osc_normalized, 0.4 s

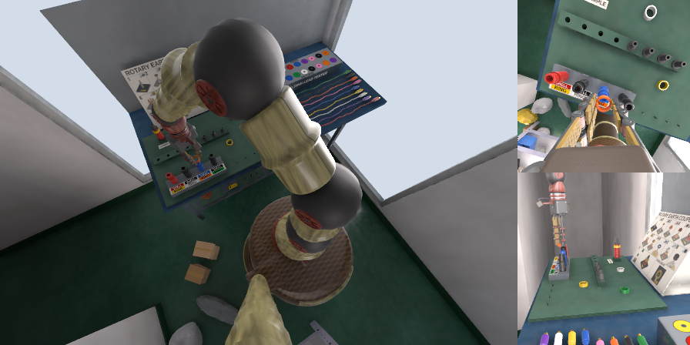R 508 205 1015, 0 0 -100, 40 -92 0, 30. Camera 30 165 1736, 36 -20 -91, -48 -88 0

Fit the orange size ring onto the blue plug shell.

[0.013, 0.004, -0.079, 0.003, -0.016, 0.000, 0.68]
